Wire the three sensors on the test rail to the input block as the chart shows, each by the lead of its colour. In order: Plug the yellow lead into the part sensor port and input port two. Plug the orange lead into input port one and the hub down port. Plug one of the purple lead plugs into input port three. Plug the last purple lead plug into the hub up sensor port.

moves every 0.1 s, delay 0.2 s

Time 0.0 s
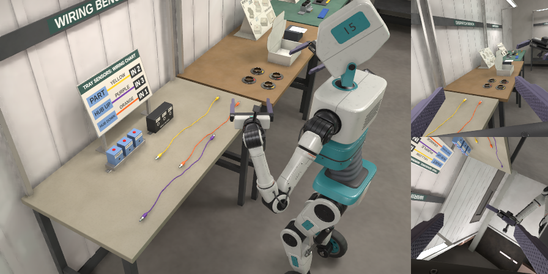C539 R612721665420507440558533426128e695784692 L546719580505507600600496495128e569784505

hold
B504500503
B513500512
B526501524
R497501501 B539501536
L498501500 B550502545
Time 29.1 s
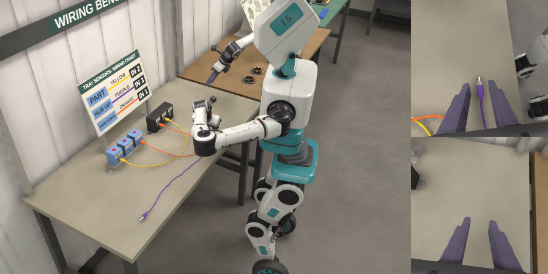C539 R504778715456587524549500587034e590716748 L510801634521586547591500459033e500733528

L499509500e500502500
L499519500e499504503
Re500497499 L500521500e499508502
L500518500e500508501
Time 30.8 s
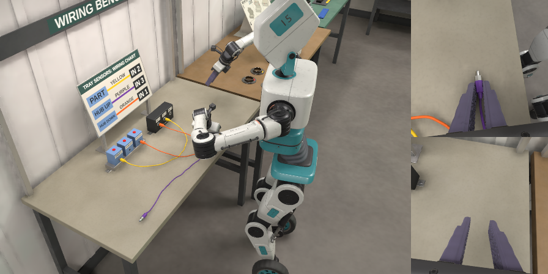C539 R504778715456587525549500587034e590715747 L509811634521586547591500459013e500737529

L493483506500491500500
L484479512500482500500
L477482517500474500500
L471487521500469500500
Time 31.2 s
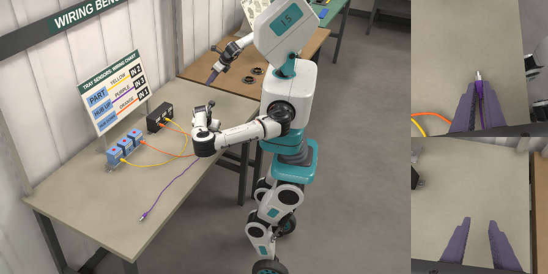C539 R504778715456587525549500587034e590715747 L506806636514586549596500473013e500733530

L468491523500466500500
L467494524501465500500
L467495524501465501500
L467496524500465501500e493497540
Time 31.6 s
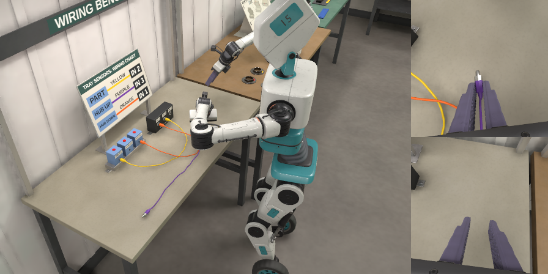C539 R504778715456587525549500587034e590715747 L491801647486586549596499528013e497730538

L468497524500466501500
L468498524500466500500
L469499524501467500500
L472502524500472501500
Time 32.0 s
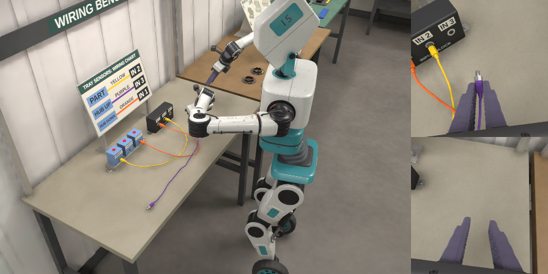C539 R504778715456587525549500587034e590715747 L478800657466586538575500566013e495730557

L476505524500478501500
L480505519500488501500
L485504513500496500500
L492502506
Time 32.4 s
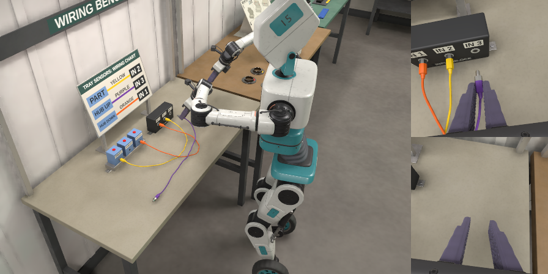C539 R504778715456587525549500587034e590715747 L467802666455586525550501587013e497733575

hold
hold
hold
hold
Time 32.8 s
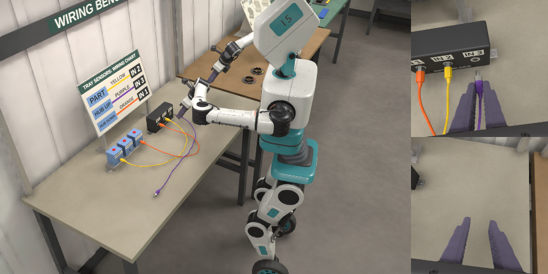C539 R504778715456587525549500587034e590715747 L465802668455586525549500587013e497733577

hold
hold
hold
hold
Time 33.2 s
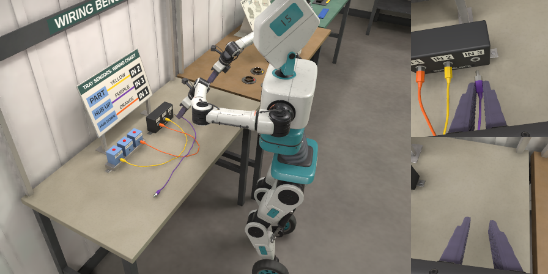C539 R504778715456587525549500587034e590715747 L465802668455586525549500587013e497733577

hold
hold
hold
L494500503
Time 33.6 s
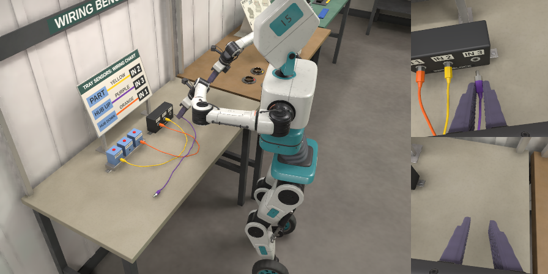C539 R504778715456587525549500587034e590715747 L465802668455586525549500587013e497733577

L488500506
L487500507501500500500
L489500506
L490500506
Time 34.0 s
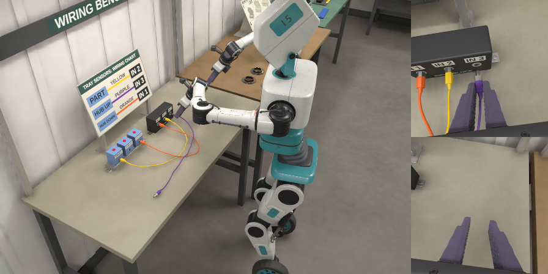C539 R504778715456587525549500587034e590715747 L461802670456586525549500587013e498734579

L489499506
L488498507
L487498507
L487498507
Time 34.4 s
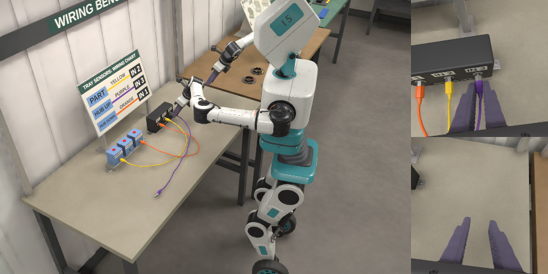C539 R505778714456586525549500587034e590715747 L458802672457587525549500587013e499734582

L492498504
L497499501
L502500498
L503500498
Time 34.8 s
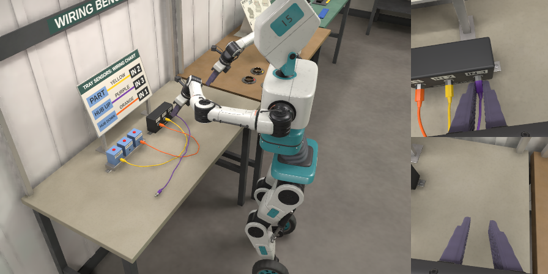C539 R505778715456587525549500587034e590715747 L458802672457587525549500587013e499734582

hold
hold
hold
L500500500500500500500
hold
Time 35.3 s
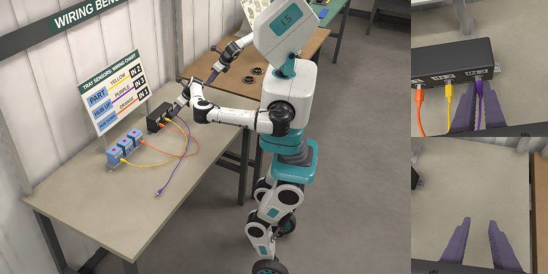C539 R504778715456587525549500587034e590715747 L458802672455585526549499587013e499734581

hold
hold
L501500499500500500517
hold
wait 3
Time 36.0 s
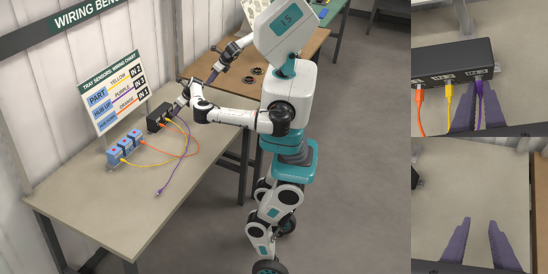C539 R504778715456587525549500587034e590715747 L458802672455585526550499587013e499734581

hold
hold
hold
L505489495499499500500
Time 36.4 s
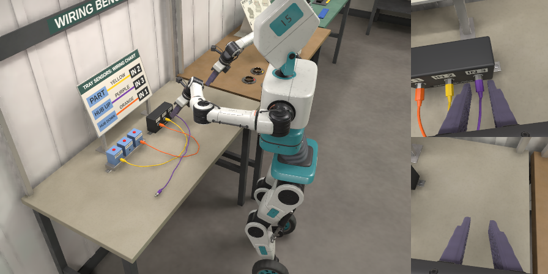C539 R504778715456587525549500587034e590715747 L458802672455585526550499587030e499734580

L510479487499498500500
L510475472500493500500
L508479458500487500500
L503487448500482500500
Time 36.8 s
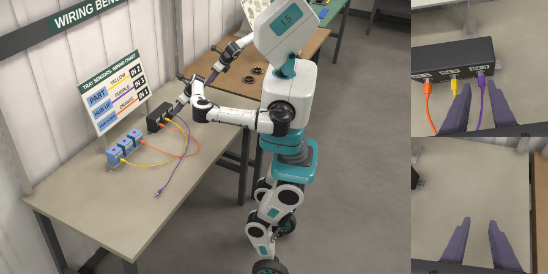C539 R504778715456587524549500587034e590715747 L461795666454585524545500589030e497730575

L499495441500479499503
L495498438499478499500
L494499438499477500500
L494500438499477500500e500497468
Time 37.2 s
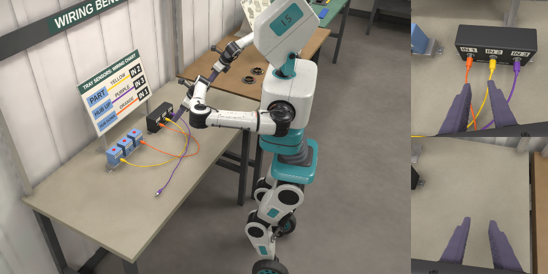C539 R504778715456587524549500587034e590715747 L461791641449585510518499598030e495727560

Re500500500 L494501437499477500500e502496467
L493501438499477500500e503497469
Re500503500 L493501438499477500500
L493499439499478500500
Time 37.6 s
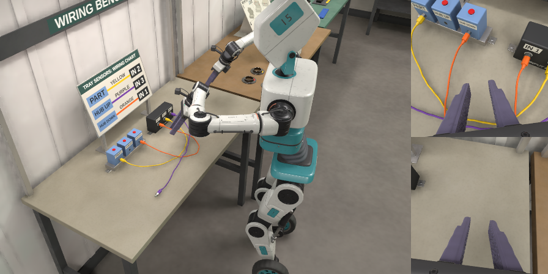C539 R504778715457587525549500587034e590715747 L459791615448585492484499599033e496726545

L494502439499478499500e508500468
L492500440500478500500e509498471
L493502439499477500500e510501471
L494504439499478500500e511503473
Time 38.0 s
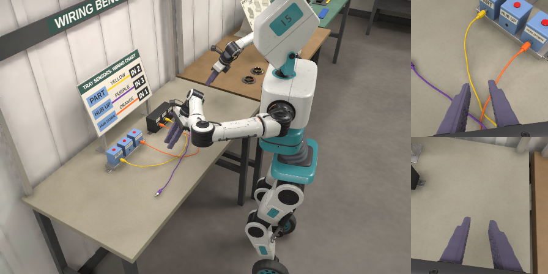C539 R504778715456587524549500587034e590715748 L456791588453585476453499588033e499726531

L493505440499478500500e512501474
L493507441499478500500
L494508443499479500500
L495512447500481500500
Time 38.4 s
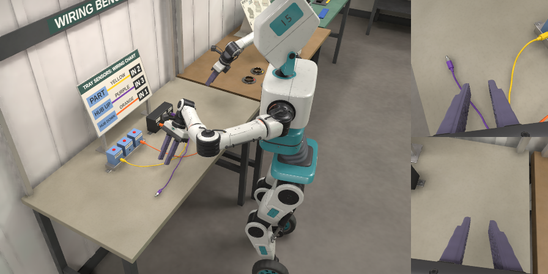C539 R504778715456587524549500587034e590716747 L453793562464585461426500568033e505728519

L495514454500484501500
L497514468499490501500
L498513481499495500500
L499508491
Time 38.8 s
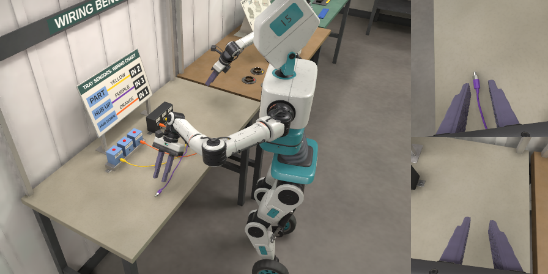C539 R504778715456587525549500587034e590715747 L451799543474585454413500549033e509730511

L500502497
hold
hold
hold
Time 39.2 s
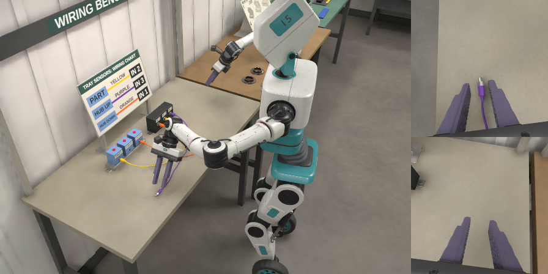C539 R504778715456587525549500587034e590715747 L451801540475585453412500547033e510731511

hold
L499500501
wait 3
L500510501500501500500
L500520501500502500500
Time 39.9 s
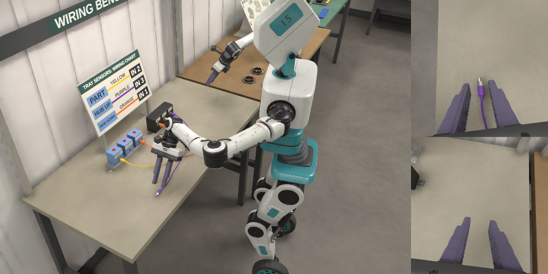C539 R504778715456587525549500587034e590715747 L451801540475585453412500548033e510731511

L500522500
L500518500
L500513500
L500508500
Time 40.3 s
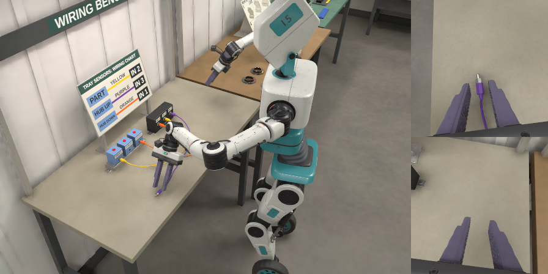C539 R504778715456587525549500587034e590715747 L451808541474585453413500549033e509734512

L501504500
hold
L500501500
L500501500500500500467
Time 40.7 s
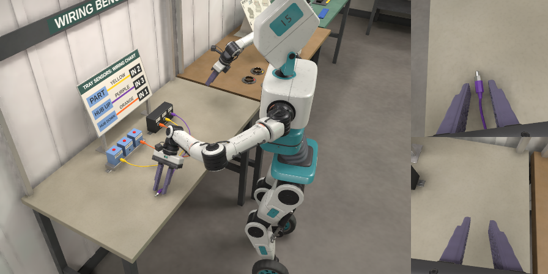C539 R504778715456587525549500587034e590715747 L451811541474585453413500549033e509735512

hold
hold
hold
hold
hold
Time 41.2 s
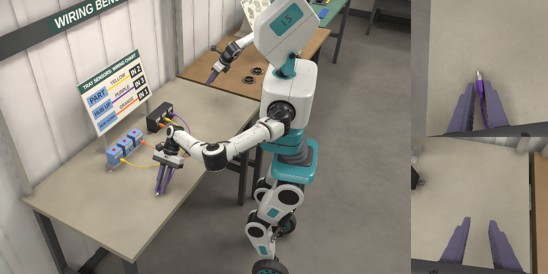C539 R505778715456587525549500587034e590715747 L451811541473585454413500549014e510735512

hold
hold
L498491501500503500500
L497480503500507500500
L494471508500515500500e506485490
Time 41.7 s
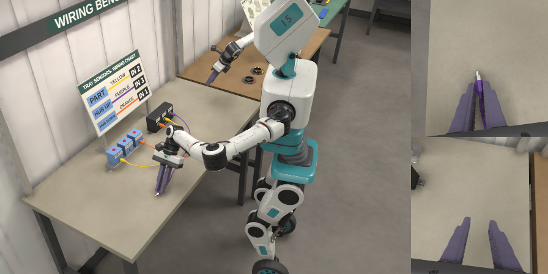C539 R504778715456587525549500587034e590715747 L451811541474585453413500549014e510735511

L490469515500523500500
L484474523500528500500
L479481530500531500500
L476488534500532500500
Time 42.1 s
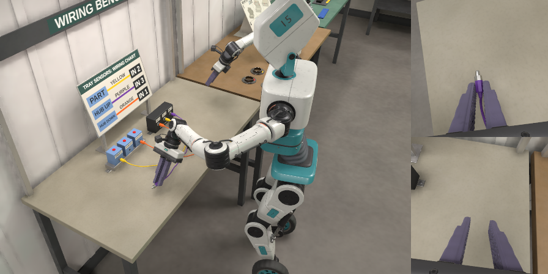C539 R504778715456587525549500587034e590716747 L448799546462585462429500571014e512729508

L476492536500532500500
L477495537501531500500
L479496538501531500500e497496504
L481497539500532500500
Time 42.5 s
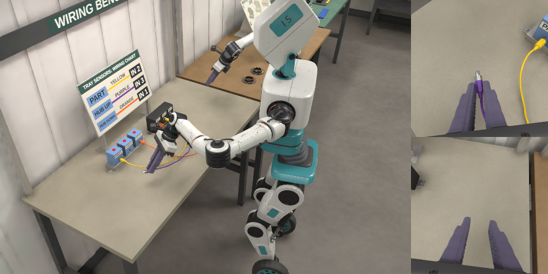C539 R504778715456587525549500587034e590716747 L437794560450585483470501595014e511728509

L484498540500532501500
L487502541501532500500
L489506541501530500500
L491515534501525501500
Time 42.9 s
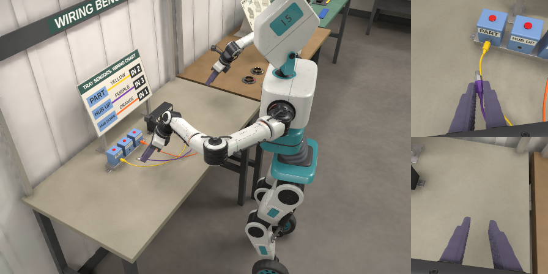C539 R504778715456587525549500587034e590715747 L430793578448585508517501599014e509728512

L492522525500518501500
L490519516500510500500
L489511511
L493505506
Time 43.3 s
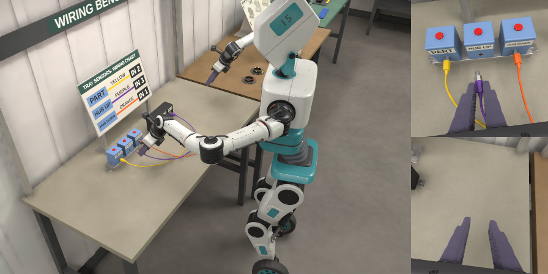C539 R504778715456587525549500587034e590715747 L425800591453585525548500588014e505732518

hold
hold
hold
hold
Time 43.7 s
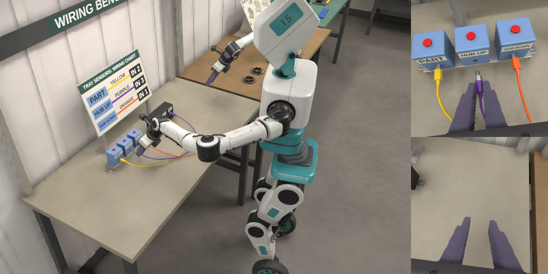C539 R504778715456587525549500587034e590715747 L423802593454585526549500587014e504733520

hold
L495500503
L489500506
L488500507
L489499506
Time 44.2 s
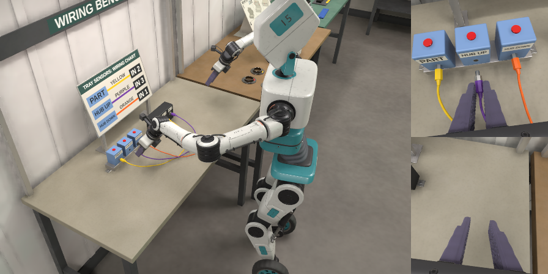C539 R504778715456587525549500587034e590715747 L421802594454585526549500587014e503733523

L489499506
L489499506
L488499507e496498511
L487498508e497498510
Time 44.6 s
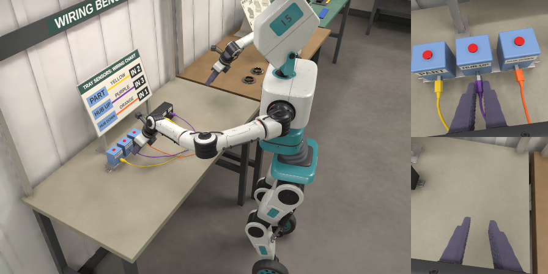C539 R505778715456587525549500587034e590715747 L417802596454585526549500587014e501734528

L488498507e498500507
L492498505e500501502
R499501501 L497499503e502499496
L502500500
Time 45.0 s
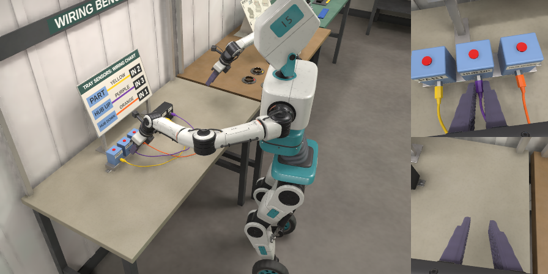C539 R505778714456586525549500587034e590716747 L415802597456586525549500587014e500733530

R499501500 L503500499
L503500499501501501500
hold
hold
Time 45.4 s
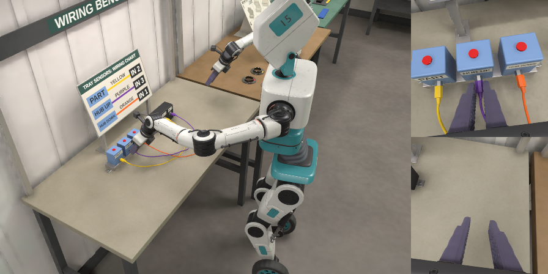C539 R504778715457587525549500587034e590716747 L415802597453584526549500587014e500733528

L501499500500500500500
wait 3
L500500500
hold
hold
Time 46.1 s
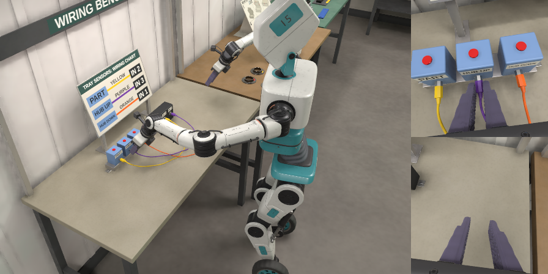C539 R504778715456587525549500587034e590715747 L415802597453584526549500587014e500733528

hold
L500500500500500500517
hold
hold
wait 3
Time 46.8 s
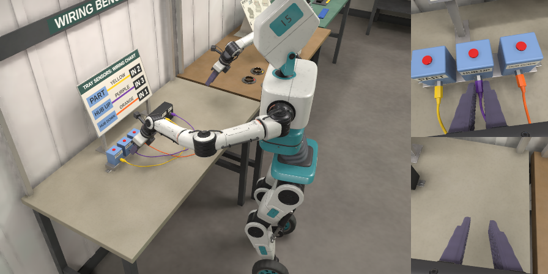C539 R504778715456587525549500587034e590716747 L415802597453584526549500587031e500733528

L502497499
L507487496
L514477490500500499504
L524471481
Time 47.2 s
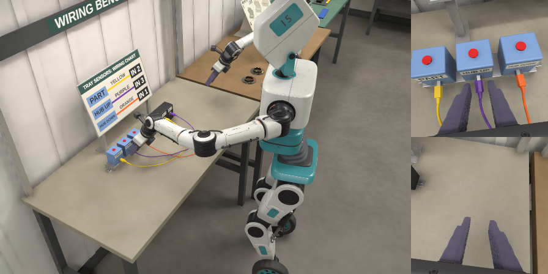C539 R504778715456587525549500587034e590716747 L416801597453584526549500587031e501732526

L529470473
L526468470
L519468473
L512473480
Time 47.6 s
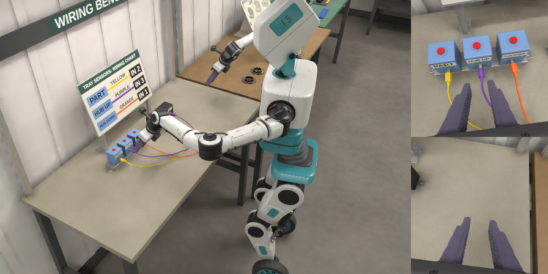C539 R504778715456587525549500587034e590716747 L426789588453584526549500587034e509727512

L507482486
L503491493
hold
hold
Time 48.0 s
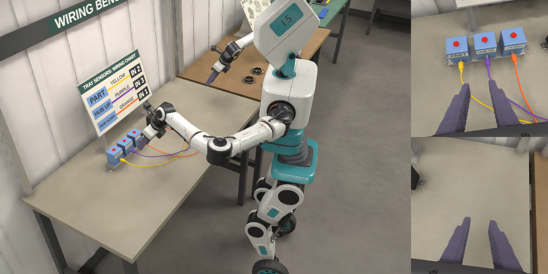C539 R504778715456587525549500587034e590716747 L431778580453584526549500587035e513724507

hold
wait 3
L501501499
hold
hold
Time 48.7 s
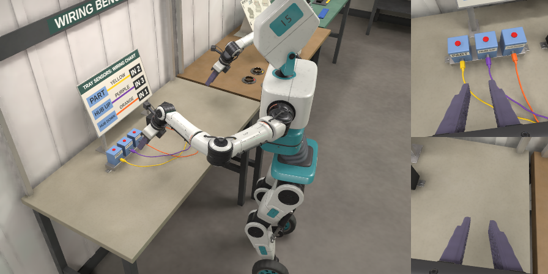C539 R504778715456587525549500587034e590716747 L431778580454585526549500587035e513724507

hold
hold
hold
hold
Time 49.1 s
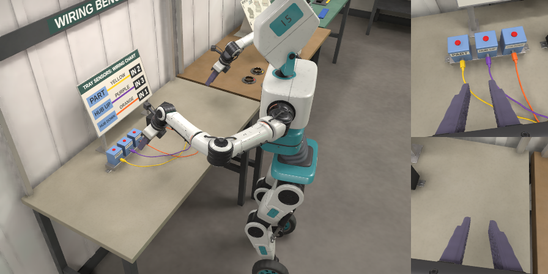C539 R504778715456587525549500587034e590716747 L431778580454585526549500587035e513725507

hold
hold
hold
hold
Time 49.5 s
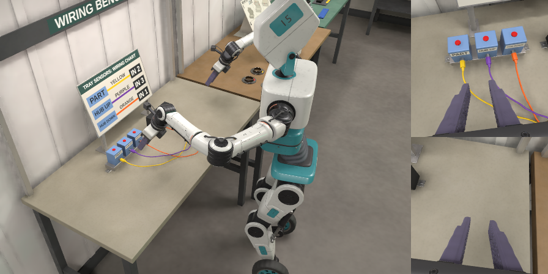C539 R504778715456587525549500587034e590716747 L431778579454585526549500587035e513725507

hold
hold
hold
hold
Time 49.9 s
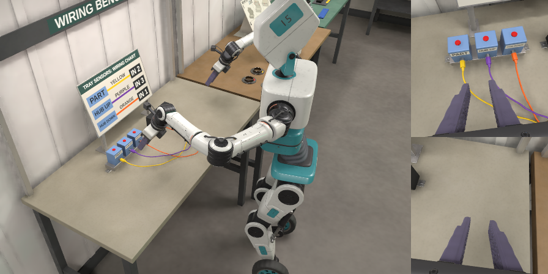C539 R504778715456587525549500587034e590716747 L431778579454585526549500587035e513725507

done
